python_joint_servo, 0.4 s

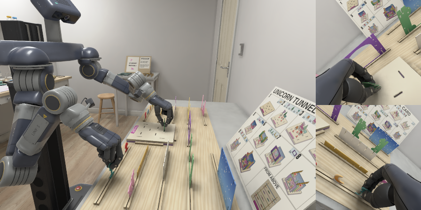R joints 79 33 -50 126 41 -100 0, 401 -338 858, 6 0 -100, 100 -1 6, 0, tips 15 41 124, 23 53 125, 7 53 125, -10 43 56, -22 41 51. L joints 12 62 -67 97 22 -95 60, 530 1 858, 10 1 -100, -99 4 -9, 0, tips 15 -40 124, 24 -53 125, 6 -52 125, -10 -42 56, -22 -41 51. Torso joints 455. Base. Camera 605 -808 1197, -13 95 -29, 99 14 1
right.servo_j([1.378, 0.573, -0.867, 2.193, 0.709, -1.746, 0.003])
right.gripper.move(0.000)
right.move_thumb(0.015, 0.041, 0.124)
right.move_index(0.023, 0.053, 0.125)
right.move_middle(0.007, 0.053, 0.125)
right.move_ring(-0.010, 0.043, 0.056)
right.move_little(-0.022, 0.041, 0.051)
left.servo_j([0.215, 1.080, -1.168, 1.685, 0.387, -1.661, 1.043])
left.gripper.move(0.000)
left.move_thumb(0.015, -0.040, 0.124)
left.move_index(0.024, -0.053, 0.125)
left.move_middle(0.006, -0.052, 0.125)
left.move_ring(-0.010, -0.042, 0.056)
left.move_little(-0.022, -0.041, 0.051)
torso.move(0.455)
base.move(0.000, 0.000, 0.000)

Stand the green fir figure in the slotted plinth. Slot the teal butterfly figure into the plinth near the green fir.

right.move_thumb(0.016, 0.054, 0.119)
right.move_index(0.022, 0.048, 0.123)
right.move_middle(0.006, 0.046, 0.122)
left.servo_j([0.220, 1.073, -1.173, 1.688, 0.382, -1.657, 1.044])
left.move_thumb(0.016, -0.052, 0.120)
left.move_index(0.023, -0.047, 0.123)
left.move_middle(0.006, -0.047, 0.123)
left.move_little(-0.021, -0.041, 0.051)
